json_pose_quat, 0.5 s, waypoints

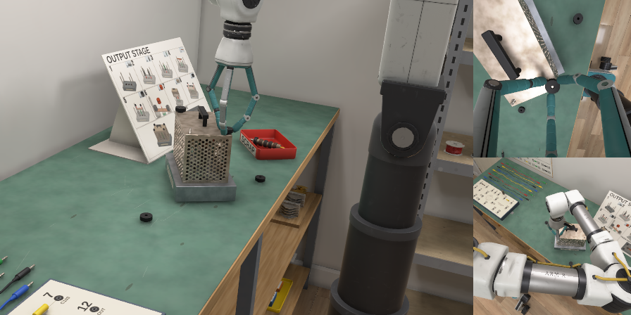R 376 -227 173, 1 0 -100, -92 40 -1, 24, tips 0 -17 197, 16 7 198, -19 8 199. Base. Camera 8 906 560, 27 -89 -36, -94 -32 9
{"arm": {"position": [0.376, -0.227, 0.173], "rotation": [0.005, -0.548, 0.837, -0.003], "gripper": 0.024, "thumb": [0.000, -0.017, 0.197], "index": [0.016, 0.007, 0.198], "middle": [-0.019, 0.008, 0.199]}, "base": [0.000, 0.000, 0.000]}

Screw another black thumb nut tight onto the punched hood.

{"arm": {"position": [0.376, -0.225, 0.174], "rotation": [0.005, -0.555, 0.832, -0.003], "gripper": 0.038, "thumb": [0.000, -0.025, 0.199], "index": [0.023, 0.013, 0.199], "middle": [-0.022, 0.012, 0.200]}}
